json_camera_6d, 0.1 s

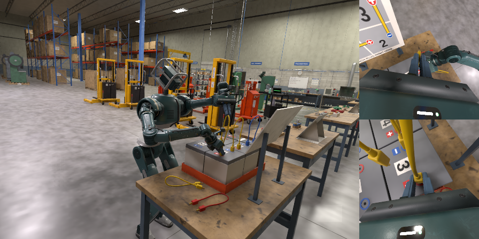R 255 200 1210, 55 66 51, 51 22 -83, 19. L 286 -36 1173, 4 84 -53, -99 -3 -11, 6. Base. Camera 665, 7 -97 -22
{"right": {"position": [0.255, 0.200, 1.210], "rotation": [0.666, -0.714, 0.216, 0.508, 0.222, -0.832], "gripper": 0.019}, "left": {"position": [0.286, -0.036, 1.173], "rotation": [0.108, -0.534, -0.838, -0.993, -0.027, -0.111], "gripper": 0.006}, "base": [0.000, 0.000, 0.000]}

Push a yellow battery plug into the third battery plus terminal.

{"right": {"position": [0.253, 0.198, 1.206], "rotation": [0.670, -0.709, 0.220, 0.507, 0.221, -0.833], "gripper": 0.000}, "left": {"position": [0.285, -0.037, 1.173], "rotation": [0.107, -0.536, -0.837, -0.994, -0.025, -0.111], "gripper": 0.000}, "base": [0.000, 0.000, 0.000]}
